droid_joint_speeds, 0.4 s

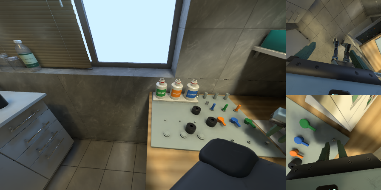R joints 125 143 -89 123 -96 91 -118, 106 -633 71, 1 -11 -99, -99 -13 0, 24. L joints 15 136 53 113 141 -94 53, 362 236 350, 0 0 -100, 0 -100 0, 110. Torso joints 340. Base. Head -33 36. Camera 209 -47 456, 68 -44 -59, -54 -84 0

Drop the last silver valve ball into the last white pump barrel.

[0.05, 0.01, -0.16, -0.01, -0.10, -0.09, 0.02, 0.78, 0.01, 0.00, 0.01, -0.01, 0.01, -0.01, 0.00, 0.00, -0.006, 0.000, 0.000, 0.000, 0.00, 0.00]
